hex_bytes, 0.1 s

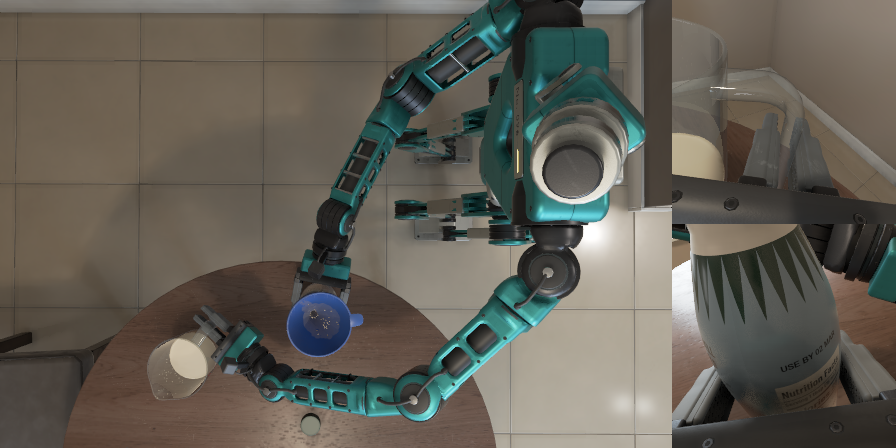R -39 1130 -165, -19 35 -92, -98 0 20, 83. L -273 1140 -175, -76 25 60, 63 2 78, 14. Camera 1249, 0 100 1, 100 0 0

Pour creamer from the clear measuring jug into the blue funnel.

8008008008008008002B97A68178227F87FF815FF0
